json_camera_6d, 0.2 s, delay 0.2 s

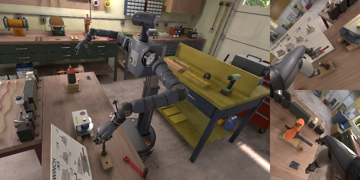R -505 -360 1443, -11 84 54, -89 15 -42, 96, tips 15 -12 123, 21 106 124, 4 106 125, -13 107 122, -28 104 102. L -167 266 792, -11 84 53, 89 -15 43, 43, tips 15 -18 124, 24 -76 125, 7 -75 126, -10 -40 66, -21 -39 59. Base. Camera 821, 11 -84 -54
{"right": {"position": [-0.505, -0.360, 1.443], "rotation": [0.434, 0.527, -0.731, -0.894, 0.155, -0.420], "gripper": 0.096, "thumb": [0.015, -0.012, 0.123], "index": [0.021, 0.106, 0.124], "middle": [0.004, 0.106, 0.125], "ring": [-0.013, 0.107, 0.122], "little": [-0.028, 0.104, 0.102]}, "left": {"position": [-0.167, 0.266, 0.792], "rotation": [-0.440, -0.521, 0.731, 0.891, -0.151, 0.428], "gripper": 0.043, "thumb": [0.015, -0.018, 0.124], "index": [0.024, -0.076, 0.125], "middle": [0.007, -0.075, 0.126], "ring": [-0.010, -0.040, 0.066], "little": [-0.021, -0.039, 0.059]}, "base": [0.000, 0.000, 0.000]}

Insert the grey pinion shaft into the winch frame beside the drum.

{"right": {"position": [-0.505, -0.360, 1.443], "rotation": [0.434, 0.527, -0.731, -0.894, 0.155, -0.420], "gripper": 0.096, "thumb": [0.015, -0.012, 0.123], "index": [0.021, 0.106, 0.124], "middle": [0.004, 0.106, 0.125], "ring": [-0.013, 0.107, 0.122], "little": [-0.028, 0.104, 0.102]}, "left": {"position": [-0.171, 0.297, 0.812], "rotation": [-0.440, -0.521, 0.731, 0.891, -0.153, 0.427], "gripper": 0.026, "thumb": [0.015, -0.026, 0.125], "index": [0.024, -0.066, 0.125], "middle": [0.007, -0.065, 0.126], "ring": [-0.010, -0.040, 0.066], "little": [-0.021, -0.040, 0.059]}, "base": [0.000, 0.000, 0.000]}
